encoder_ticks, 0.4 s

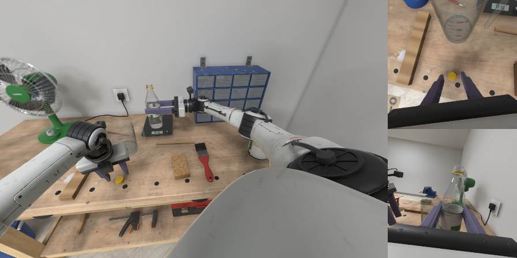R joints 54 54 -51 42 -15 63 -101, 670 -409 188, 71 71 0, 71 -71 0, 57. L joints 79 -16 -82 48 -117 77 39, 565 -152 47, 28 -13 -95, -42 -91 -1, 52. Torso joints 406. Camera 125 -68 510, 51 -63 -59, -78 -63 0
2658,2667,1469,2529,1880,2766,900,57,2943,1870,1110,2594,721,2919,2492,52,406

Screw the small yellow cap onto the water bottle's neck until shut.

2657,2668,1469,2530,1881,2765,900,53,2915,1865,1092,2572,709,2885,2486,52,406
